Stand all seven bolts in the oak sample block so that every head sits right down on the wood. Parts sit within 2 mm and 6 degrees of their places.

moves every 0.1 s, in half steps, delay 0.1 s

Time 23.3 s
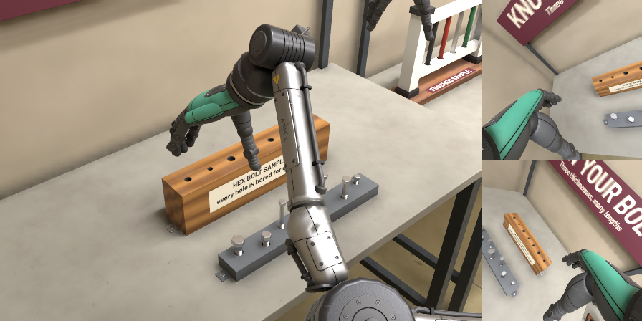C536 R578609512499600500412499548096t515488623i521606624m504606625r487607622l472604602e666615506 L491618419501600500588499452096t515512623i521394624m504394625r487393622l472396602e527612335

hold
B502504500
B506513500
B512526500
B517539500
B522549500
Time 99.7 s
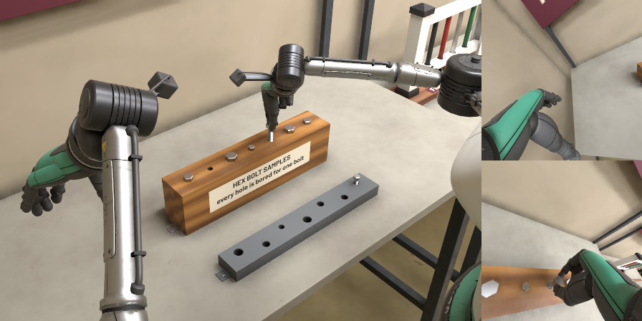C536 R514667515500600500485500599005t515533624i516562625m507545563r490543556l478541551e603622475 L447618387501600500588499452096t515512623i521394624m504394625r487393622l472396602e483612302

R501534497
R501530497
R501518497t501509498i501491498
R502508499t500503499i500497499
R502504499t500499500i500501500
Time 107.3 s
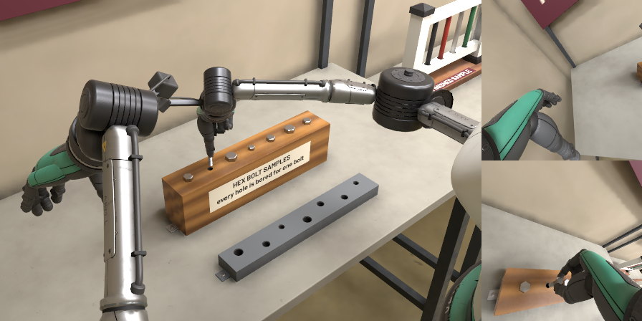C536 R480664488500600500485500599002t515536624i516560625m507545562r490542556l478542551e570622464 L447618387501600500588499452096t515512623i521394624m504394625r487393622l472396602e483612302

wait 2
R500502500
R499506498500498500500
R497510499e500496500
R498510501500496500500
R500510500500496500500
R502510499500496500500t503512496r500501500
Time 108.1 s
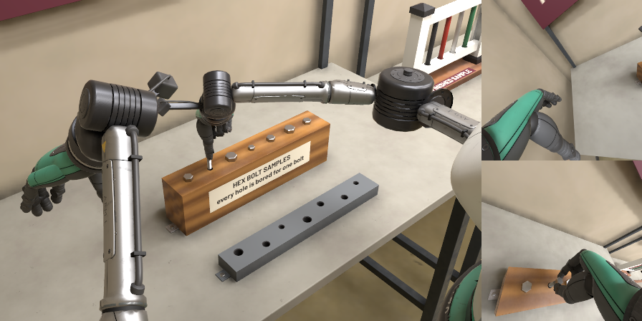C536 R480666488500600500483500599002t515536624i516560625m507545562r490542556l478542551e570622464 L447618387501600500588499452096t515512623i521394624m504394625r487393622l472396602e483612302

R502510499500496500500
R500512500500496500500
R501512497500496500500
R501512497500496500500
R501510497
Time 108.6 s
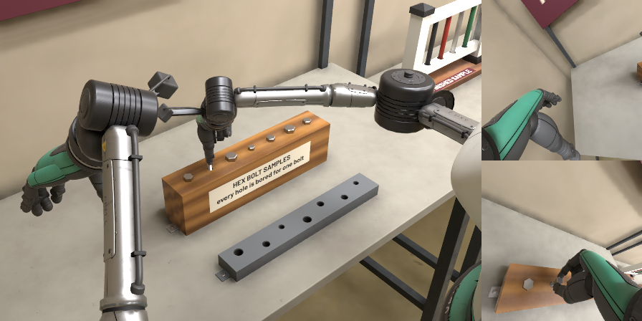C536 R480669487500600500480501598002t517536624i516560625m507545562r490543556l478542551e571623464 L447618387501600500588499452096t515512623i521394624m504394625r487393622l472396602e483612302

R501510497500496500500
R501510497500496500500
R501512497500496500500
R499512498500496500500
R500512500
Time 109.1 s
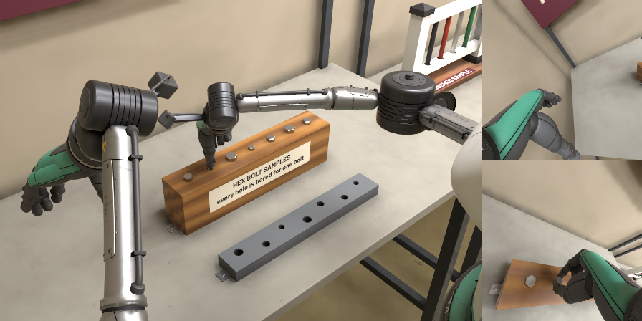C536 R480672487500600500477500597002t517536624i516560625m507545562r490543556l478542551e572625465 L447618387501600500588499452096t515512623i521394624m504394625r487393622l472396602e483612302

R500510500t500506498i500494498
Rt501500500i500499500
R501502497t500499500i500501500
Rt500499500i500502500
Rt500498500i500502500
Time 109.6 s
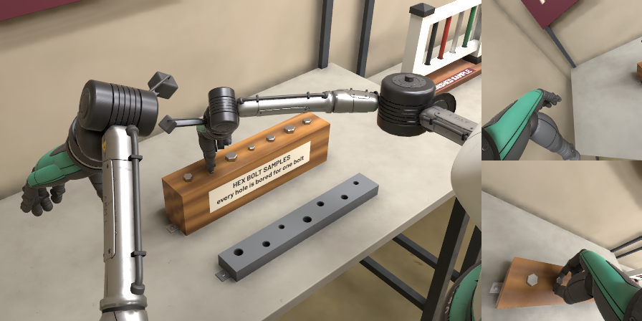C536 R480674487500600500476500597005t517534625i516562626m507545562r490543556l478542551e572625465 L447618387501600500588499452096t515512623i521394624m504394625r487393622l472396602e483612302

Rt500497500i500502500
Rt500493500i500507500m500499504r500498503l500499503
Rt499494500i499508500r500497504
Ri499508500m500499509r500498506l501498506
Rt499498500m500499507
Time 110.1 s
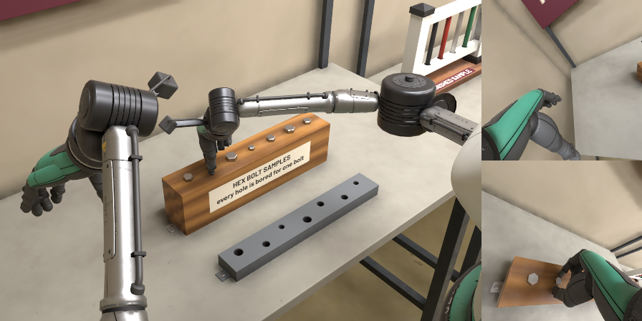C536 R480674487500600500476500597014t516527625i515568625m507544566r490541559l478541554e572625465 L447618387501600500588499452096t515512623i521394624m504394625r487393622l472396602e483612302

Ri499503500m500500506l500500503
R499500503r500500502l500500502
Ri499500500m500501502r500500503l500499503
Rt500503499i501498500l501499502
R500502500t500508498i501493499m500500499r500500501l501500500
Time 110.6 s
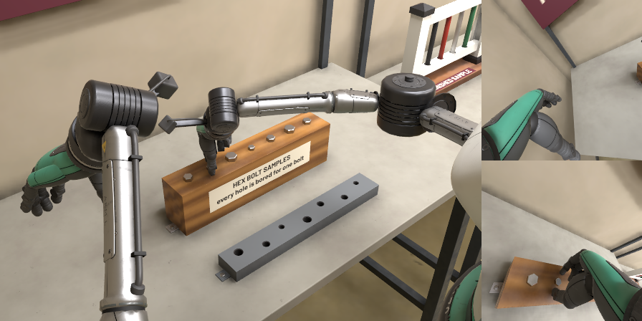C536 R480674487500600500476500597017t516526625i514572625m507544574r490540565l478539559e572625465 L447618387501600500588499452096t515512623i521394624m504394625r487393622l472396602e483612302

Rt501512497i502488498m500500497r500500497l501500497
Rt500511497i501489497
R500498500t500506498i501493498m500500498
R500486500t500495501i500504501r499500500
R502468499t499478503i499518503m499500502r500500502l500500501
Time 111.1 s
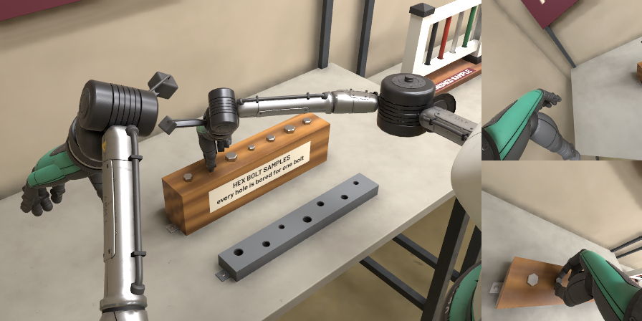C536 R480674487500600500476500597001t516537622i516561623m507544571r490540562l479539557e572625465 L447618387501600500588499452096t515512623i521394624m504394625r487393622l472396602e483612302

R506442493t499468503i499528502l500500502
R513422484t499473501i499523500r500500502
R525414467m500500502r500500502l500500502e520464511
R538420453
R547430442i500501500
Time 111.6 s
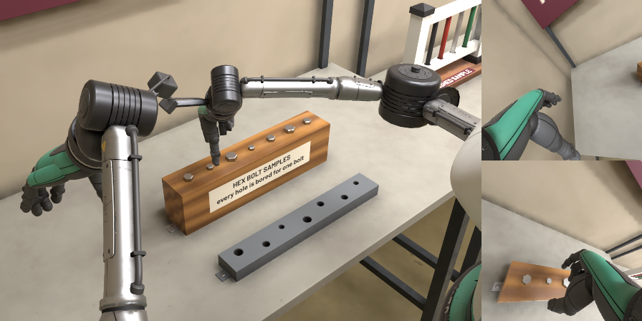C536 R483658483500600500476500597048t515504625i515590625m506544573r490540565l479539559e576618467 L447618387501600500588499452096t515512623i521394624m504394625r487393622l472396602e483612302

R550442439
R545454443
R536464454
R525476467
R515486480
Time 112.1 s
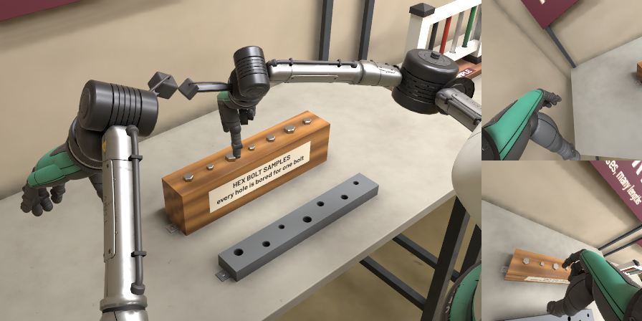C536 R494645469500600500476500597050t515503624i515591625m506544574r490540566l479539560e581615469 L447618387501600500588499452096t515512623i521394624m504394625r487393622l472396602e483612302

R509494492
R503498497
hold
hold
hold
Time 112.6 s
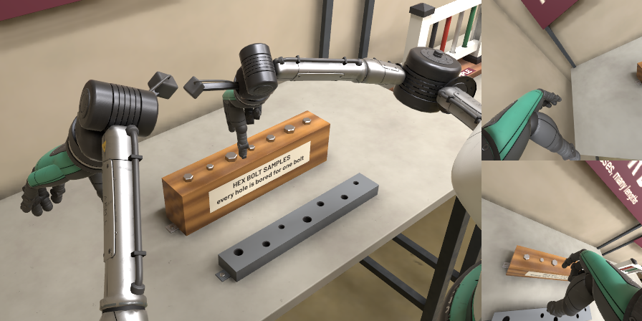C536 R496644468500600500476500597050t515503624i515591625m506544574r490540566l479539560e581615469 L447618387501600500588499452096t515512623i521394624m504394625r487393622l472396602e483612302

hold
hold
hold
hold
hold
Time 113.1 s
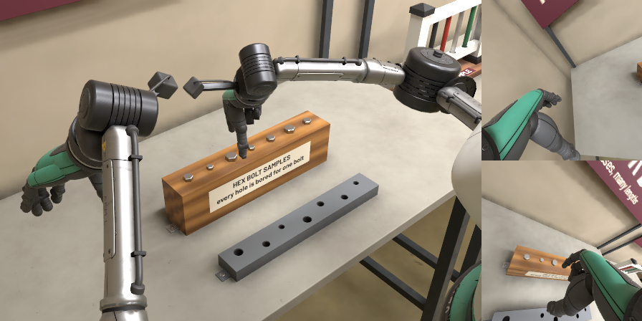C536 R496644468500600500476500597050t515503624i515591625m506544574r490540566l479539560e581615469 L447618387501600500588499452096t515512623i521394624m504394625r487393622l472396602e483612302

hold
hold
hold
hold
hold
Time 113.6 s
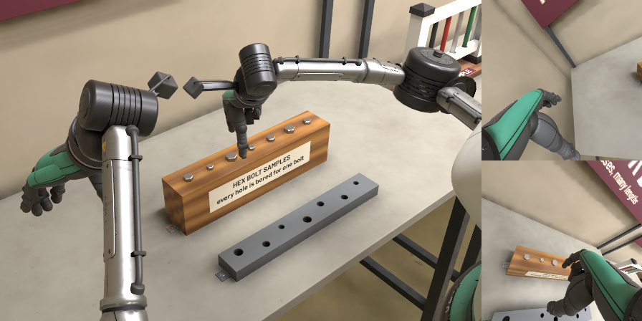C536 R496644468500600500476500597050t515503624i515591625m506544574r490540566l479539560e581615469 L447618387501600500588499452096t515512623i521394624m504394625r487393622l472396602e483612302

done
